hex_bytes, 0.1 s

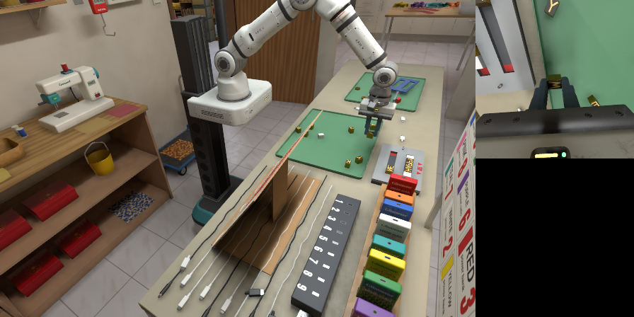R 463 565 874, 0 100 0, -83 0 56, 21. Base. Camera 642, -5 59 80, 100 9 0

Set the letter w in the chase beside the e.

8FC71A8037FE8127EBDBD800800800
